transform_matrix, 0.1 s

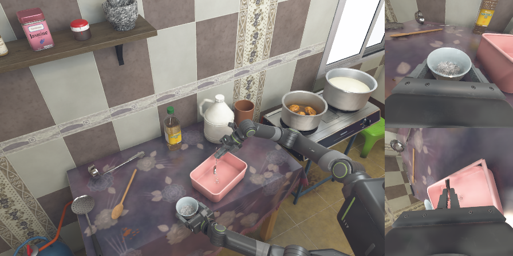R 598 -480 113, 67 10 -74, -69 -29 -67, 6. L 762 -237 39, 55 -79 -27, -82 -57 0, 95. Camera 755 477 1165, -3 -75 -67, -100 7 -3
right matrix: 0.283 -0.688 0.669 0.598 -0.952 -0.289 0.105 -0.480 0.121 -0.666 -0.736 0.113; gripper: 0.006
left matrix: 0.157 -0.820 0.551 0.762 -0.223 -0.573 -0.789 -0.237 0.962 0.001 -0.273 0.039; gripper: 0.095

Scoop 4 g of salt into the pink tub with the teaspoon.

right matrix: 0.427 -0.511 0.746 0.604 -0.858 -0.490 0.155 -0.479 0.286 -0.706 -0.648 0.108; gripper: 0.005
left matrix: 0.157 -0.819 0.551 0.762 -0.223 -0.573 -0.788 -0.237 0.962 0.001 -0.273 0.039; gripper: 0.087
